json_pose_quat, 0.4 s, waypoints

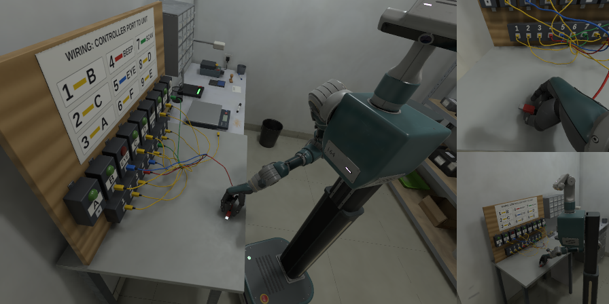R 343 -118 802, 38 47 -80, 79 -62 0, 18, tips 15 24 124, 15 70 125, 6 44 74, -10 40 66, -22 40 59. Base. Camera 610 337 1562, -32 -69 -65, -94 30 15
{"arm": {"position": [0.343, -0.118, 0.802], "rotation": [0.138, -0.853, -0.414, -0.288], "gripper": 0.018, "thumb": [0.015, 0.024, 0.124], "index": [0.015, 0.070, 0.125], "middle": [0.006, 0.044, 0.074], "ring": [-0.010, 0.040, 0.066], "little": [-0.022, 0.040, 0.059]}, "base": [0.000, 0.000, 0.000]}

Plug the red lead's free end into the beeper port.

{"arm": {"position": [0.343, -0.119, 0.796], "thumb": [0.016, 0.024, 0.124], "ring": [-0.010, 0.041, 0.066]}, "base": [0.000, 0.000, -0.001]}
